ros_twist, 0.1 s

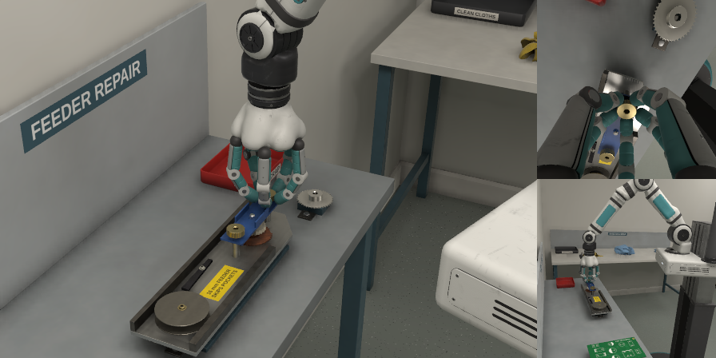R 567 39 86, 0 0 -100, -96 27 0, 23, tips 0 -19 147, 19 -6 147, 11 16 146, -11 16 147, -19 -5 146. Base. Camera -178 808 725, 60 -62 -50, -71 -70 2

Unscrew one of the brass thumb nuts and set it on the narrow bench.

twist: {linear: {x: 0.000, y: 0.000, z: 0.000}, angular: {x: 0.00, y: 0.00, z: -1.92}}
gripper: {position: 0.025}
thumb: {thumb_x: 0.000, thumb_y: -0.014, thumb_z: 0.001}
index: {index_x: 0.027, index_y: -0.012, index_z: 0.005}
middle: {middle_x: 0.007, middle_y: 0.017, middle_z: 0.000}
ring: {ring_x: -0.011, ring_y: 0.018, ring_z: 0.003}
little: {little_x: -0.015, little_y: -0.010, little_z: 0.001}
cmd_vel: {linear: {x: 0.000, y: 0.000}, angular: {z: 0.00}}
